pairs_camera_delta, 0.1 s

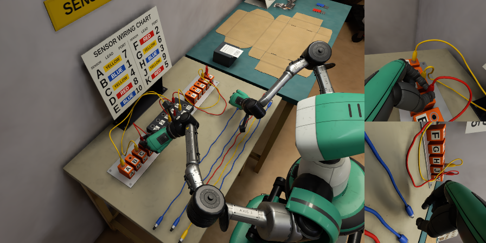R 282 -90 1247, 39 -4 92, -83 -45 33, 10, tips 15 29 124, 15 64 126, 7 44 74, -10 40 66, -21 39 59. L -158 77 1048, -59 11 80, 59 -62 52, 0, tips 20 -37 124, 16 -58 125, 7 -45 63, -10 -43 55, -22 -42 50. Base. Camera 1805, 2 -63 -78

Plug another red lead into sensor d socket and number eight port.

R: position x=+0 y=+0 z=+1 rotation rx=+0.0 ry=+0.0 rz=+0.0 grip=-1 thumb thumb_x=+0 thumb_y=+0 thumb_z=+0 index index_x=+0 index_y=+0 index_z=+0 middle middle_x=+0 middle_y=+0 middle_z=+0 ring ring_x=+0 ring_y=+0 ring_z=+0 little little_x=+0 little_y=+0 little_z=+0 | L: position x=+1 y=+3 z=+8 rotation rx=+0.0 ry=+0.4 rz=-0.1 grip=+1 thumb thumb_x=-1 thumb_y=-28 thumb_z=-13 index index_x=+6 index_y=+29 index_z=-15 middle middle_x=+0 middle_y=+0 middle_z=+0 ring ring_x=+0 ring_y=+0 ring_z=+0 little little_x=+0 little_y=+0 little_z=+0 | base forward=+0 left=+0 turn_left=+0.0
